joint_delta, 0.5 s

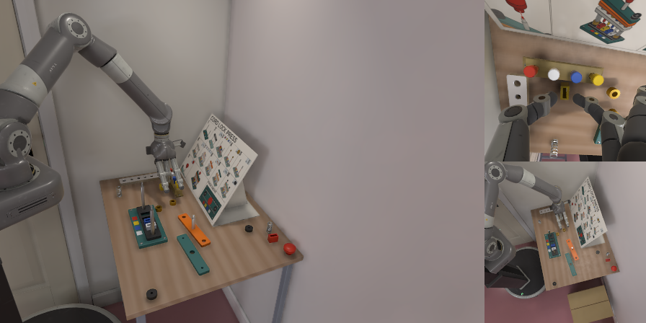R joints -25 50 -34 104 26 46 73, 593 -24 838, -2 -4 -100, -42 -91 4, 28, tips 0 -27 176, 30 125 157, 0 24 178, -30 123 159. Torso joints 789. Base. Camera -228 -884 1543, 77 45 -46, 54 -84 9

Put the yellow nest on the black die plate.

R512524517495523474496487t500504500i500500500m500493500r500501499 B500500500
